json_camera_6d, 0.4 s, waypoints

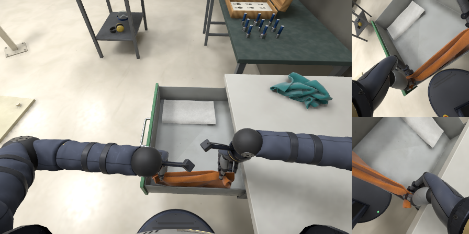R 168 205 598, -2 92 38, 4 -38 92, 0, tips 22 36 125, 21 53 127, 3 47 125, -13 47 121, -27 49 110. L -48 205 596, -1 81 58, -9 58 -81, 3, tips 13 -35 125, 22 -51 126, 8 -54 126, -13 -49 123, -28 -49 110. Base. Head 0 54. Camera 1408, 0 -59 -81
{"right": {"position": [0.168, 0.205, 0.598], "rotation": [-0.999, -0.037, 0.026, 0.039, -0.384, 0.923], "gripper": 0.000, "thumb": [0.022, 0.036, 0.125], "index": [0.021, 0.053, 0.127], "middle": [0.003, 0.047, 0.125], "ring": [-0.013, 0.047, 0.121], "little": [-0.027, 0.049, 0.110]}, "left": {"position": [-0.048, 0.205, 0.596], "rotation": [0.996, 0.063, -0.067, -0.091, 0.582, -0.808], "gripper": 0.003, "thumb": [0.013, -0.035, 0.125], "index": [0.022, -0.051, 0.126], "middle": [0.008, -0.054, 0.126], "ring": [-0.013, -0.049, 0.123], "little": [-0.028, -0.049, 0.110]}, "base": [0.000, 0.000, 0.000], "head": [0.000, 0.942]}

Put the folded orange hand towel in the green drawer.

{"right": {"position": [0.168, 0.211, 0.603], "rotation": [-0.999, -0.039, 0.029, 0.042, -0.378, 0.925], "gripper": 0.000, "thumb": [0.021, 0.077, 0.103], "index": [0.018, 0.027, 0.113], "middle": [0.005, 0.039, 0.120], "ring": [-0.013, 0.047, 0.122], "little": [-0.027, 0.049, 0.110]}, "left": {"position": [-0.049, 0.215, 0.599], "rotation": [0.996, 0.061, -0.070, -0.092, 0.556, -0.826], "gripper": 0.000, "thumb": [0.021, -0.077, 0.103], "index": [0.018, -0.027, 0.115], "middle": [0.005, -0.040, 0.119], "ring": [-0.013, -0.048, 0.121], "little": [-0.028, -0.049, 0.110]}, "base": [0.000, 0.000, 0.000], "head": [0.000, 0.940]}
